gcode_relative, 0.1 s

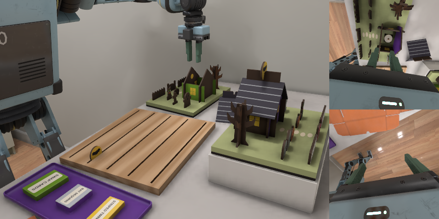R 310 -507 1058, 0 0 -100, 0 -100 0, 110. L 368 539 969, 0 0 -100, 100 1 0, 30. Base. Camera 1026 -334 1235, -63 67 -40, 74 67 -5

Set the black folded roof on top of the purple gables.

T2 G91 G1 X23.4 Y-3.6 Z4.0 A0.0 B-0.1 C-8.1 S29.7
